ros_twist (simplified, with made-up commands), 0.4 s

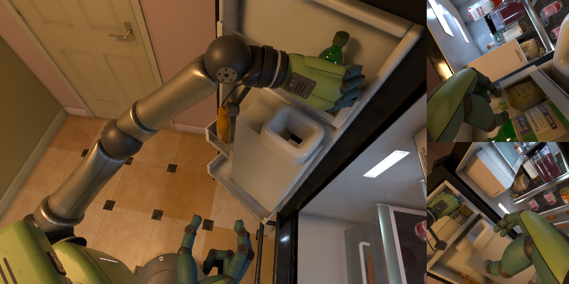R 342 -135 1495, 81 56 -17, 57 -82 1, 54, tips 15 12 125, 24 81 125, 6 81 125, -10 40 66, -21 39 60. L 670 -142 1586, 94 -23 -23, 24 97 1, 16, tips 15 -25 124, 15 -69 125, 6 -43 74, -10 -40 66, -22 -39 60. Camera 285 -195 1901, 36 37 -86, 69 -72 -2

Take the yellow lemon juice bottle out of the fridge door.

right_twist: {linear: {x: 0.000, y: 0.000, z: 0.000}, angular: {x: 0.00, y: 0.00, z: 0.00}}
right_gripper: {position: 0.054}
right_thumb: {thumb_x: 0.000, thumb_y: 0.000, thumb_z: 0.000}
right_index: {index_x: 0.000, index_y: 0.000, index_z: 0.000}
right_middle: {middle_x: 0.000, middle_y: 0.000, middle_z: 0.000}
right_ring: {ring_x: 0.000, ring_y: 0.000, ring_z: 0.000}
right_little: {little_x: 0.000, little_y: 0.000, little_z: 0.000}
left_twist: {linear: {x: 0.025, y: -0.007, z: -0.005}, angular: {x: 0.00, y: 0.00, z: 0.00}}
left_gripper: {position: 0.007}
left_thumb: {thumb_x: -0.001, thumb_y: -0.019, thumb_z: 0.000}
left_index: {index_x: 0.000, index_y: 0.011, index_z: 0.000}
left_middle: {middle_x: 0.000, middle_y: 0.000, middle_z: 0.000}
left_ring: {ring_x: 0.000, ring_y: 0.000, ring_z: 0.000}
left_little: {little_x: 0.000, little_y: 0.000, little_z: 0.000}
